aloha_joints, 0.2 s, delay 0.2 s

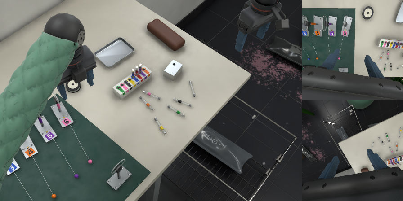R joints 116 64 -95 126 -69 98 -116, 576 -292 230, -3 2 -100, 4 100 2, 78. L joints 100 43 -87 103 99 -98 58, 764 175 182, 0 0 -100, -5 -100 0, 70. Torso joints 495. Camera 213 401 988, 41 -37 -83, -63 -78 4
[1.747, 0.758, -1.515, 1.802, 1.731, -1.711, 1.009, 0.63, 2.021, 1.125, -1.656, 2.194, -1.199, 1.710, -2.016, 0.71, 0.495]

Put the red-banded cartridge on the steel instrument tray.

[1.731, 0.661, -1.506, 1.768, 1.721, -1.706, 0.723, 0.20, 1.942, 1.090, -1.672, 2.066, -1.085, 1.617, -1.851, 0.20, 0.495]
